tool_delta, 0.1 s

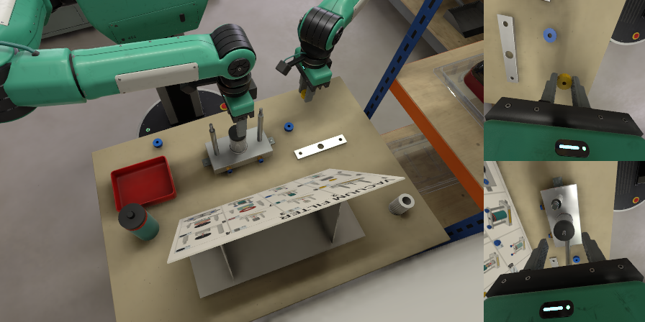R -30 590 410, -1 100 0, -35 0 94, 60. L 157 653 541, 0 100 -1, -34 1 94, 25. Base. Camera 745, -3 89 45, 100 3 0

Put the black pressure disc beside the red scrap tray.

R500500521 L500500500500500500475 B500500500
